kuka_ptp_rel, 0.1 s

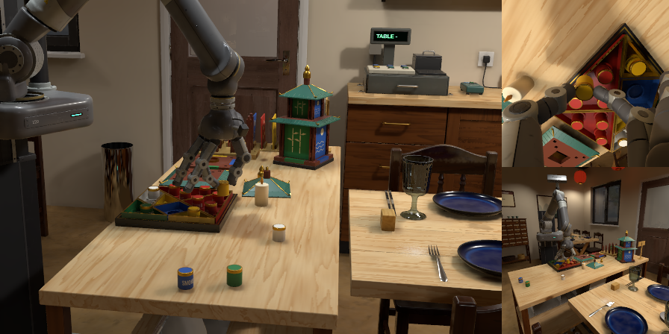R joints -41 38 -20 107 9 44 111, 537 225 101, 0 1 -100, -41 -91 -1, 24, tips 0 -26 175, 30 109 170, 0 21 178, -30 108 169. Torso joints 817. Base. Camera 1417 -949 515, -54 80 -25, 83 56 2

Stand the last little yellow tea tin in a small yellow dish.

PTP_REL {A1 -2.04, A2 -1.77, A3 -1.52, A4 4.00, A5 1.72, A6 -1.89, A7 4.39}
GRIP(9.7)
SET_index({index_x 0.0, index_y -2.9, index_z 1.9})
SET_ring({ring_x 0.0, ring_y -2.5, ring_z 1.5})
